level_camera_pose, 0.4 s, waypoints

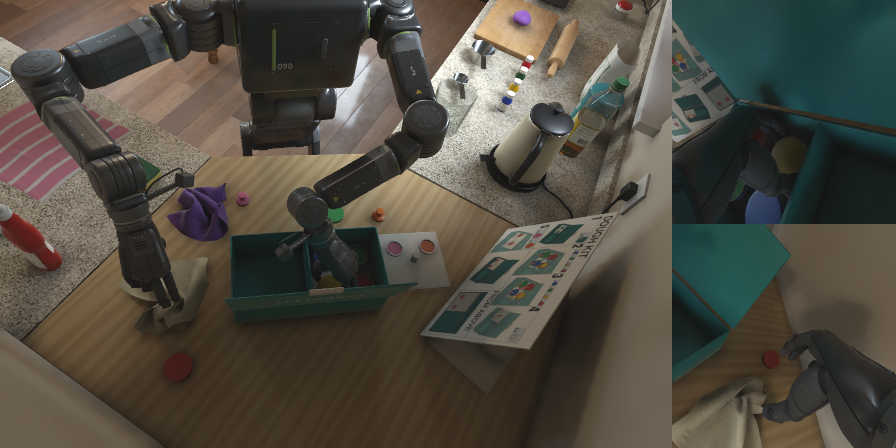R -229 806 352, 1 100 -1, 39 -1 -92, 74, tips 15 2 125, 24 91 126, 6 91 125, -10 40 66, -21 39 60. L 104 930 407, -4 100 -7, -84 0 54, 50, tips 14 -11 125, 24 -76 125, 6 -77 125, -10 -43 56, -22 -42 51. Base. Camera 988, 10 85 52, 99 -12 0
R443701338501600499539499408074t500500500i500500500m500500500r500500500l500500500 L526733352496600493416500554050t500500500i500500500m500500500r500500500l500500500 B500500500

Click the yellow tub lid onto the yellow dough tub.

R443702338501600499539499408074i500499500m500499500 L526735352495600493416500555035t505455486i498522495m500522493
